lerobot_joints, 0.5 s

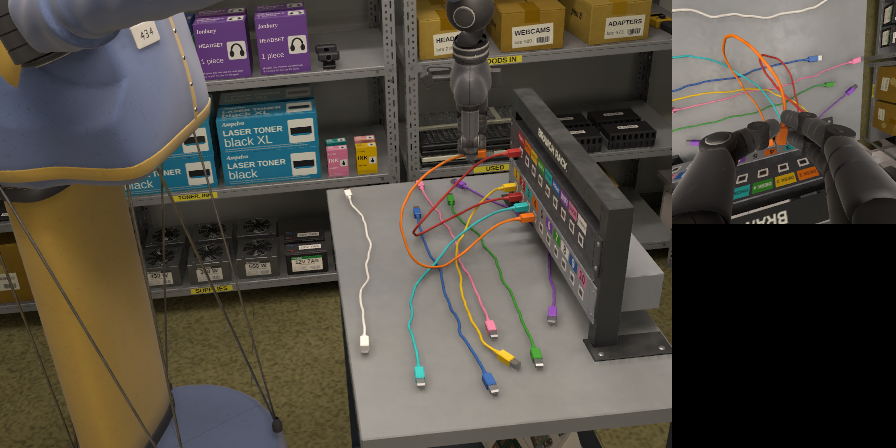R joints 109 25 -110 105 -66 15 76, 745 -8 206, 1 15 -99, -7 99 15, 4, tips 0 -16 176, 15 5 177, -15 15 178. Torso joints 778. Base. Camera 882 -1335 802, -26 83 -49, 96 25 -7
{"j1.pos": 109.0, "j2.pos": 25.3, "j3.pos": -109.8, "j4.pos": 104.9, "j5.pos": -65.9, "j6.pos": 14.6, "j7.pos": 76.4, "grip.pos": 2, "thumb_x.pos": 0.0, "thumb_y.pos": -16.4, "thumb_z.pos": 175.9, "index_x.pos": 15.2, "index_y.pos": 4.6, "index_z.pos": 176.9, "middle_x.pos": -15.2, "middle_y.pos": 14.6, "middle_z.pos": 177.9, "t1.pos": 778.2, "forward.pos": 0.0, "left.pos": 0.0, "turn_left.pos": 0.0}

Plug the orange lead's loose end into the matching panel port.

{"j1.pos": 106.6, "j2.pos": 19.9, "j3.pos": -112.2, "j4.pos": 95.3, "j5.pos": -62.2, "j6.pos": 18.3, "j7.pos": 59.2, "grip.pos": 0, "thumb_x.pos": 0.0, "thumb_y.pos": -7.8, "thumb_z.pos": 172.6, "index_x.pos": 15.2, "index_y.pos": -1.5, "index_z.pos": 174.1, "middle_x.pos": -15.2, "middle_y.pos": 6.6, "middle_z.pos": 174.7, "t1.pos": 777.6, "forward.pos": -0.1, "left.pos": 0.0, "turn_left.pos": 0.0}
